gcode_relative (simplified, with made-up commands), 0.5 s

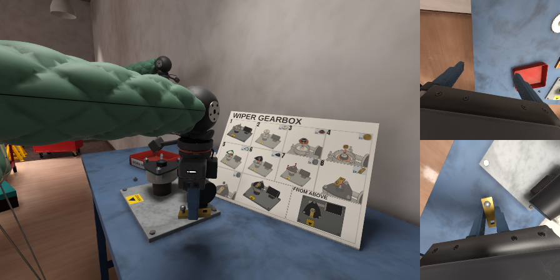R 666 -542 945, 0 1 -100, 47 88 1, 21. L 809 274 1124, 0 0 -100, 0 -100 0, 110. Camera 518 -903 1183, 44 87 -22, 90 -44 3

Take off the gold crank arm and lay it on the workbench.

T1 G91 G1 X1.7 Y-16.1 Z-59.0 A0.0 B0.3 C-4.7 S11.3
T2 G91 G1 X0.0 Y0.1 Z0.0
